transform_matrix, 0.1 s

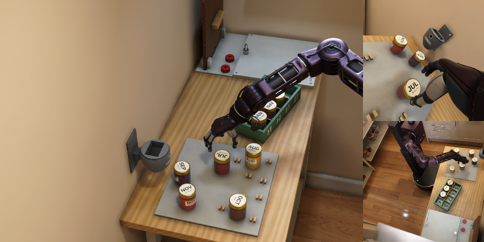R 584 -79 121, 0 0 -100, 86 51 0, 63, tips 12 1 105, 20 77 105, 6 77 105, -8 34 55, -18 33 50. Base. Camera 37 1151 1417, 37 -66 -66, -89 -45 -4
matrix: -0.506 0.863 0.002 0.584 0.863 0.506 0.000 -0.079 -0.001 0.001 -1.000 0.121; gripper: 0.063; thumb: 0.012 0.001 0.105; index: 0.020 0.077 0.105; middle: 0.006 0.077 0.105; ring: -0.008 0.034 0.055; little: -0.018 0.033 0.050
base: 0.000 0.000 0.000

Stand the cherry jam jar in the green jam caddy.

matrix: -0.502 0.865 0.001 0.583 0.865 0.502 0.000 -0.079 -0.001 0.001 -1.000 0.113; gripper: 0.064
